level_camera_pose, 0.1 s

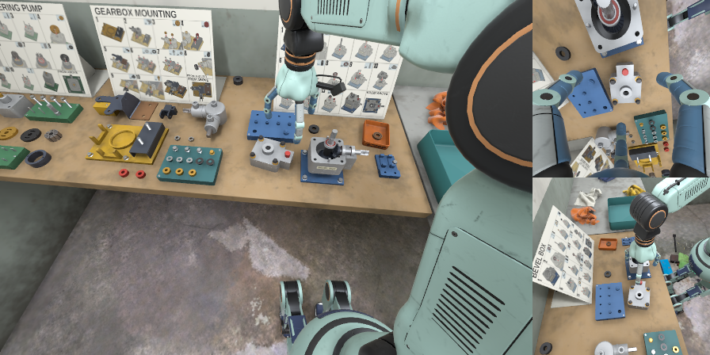R 67 385 416, 1 100 0, -80 1 -60, 115, tips 0 -68 148, 55 32 148, -56 32 148. Camera 560, 0 85 53, 100 0 0
R517596354501600500420501440115t500500500i500500500m500500500

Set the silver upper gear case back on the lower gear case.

R507606357500600500413500450126t500497499i506504499m494504499
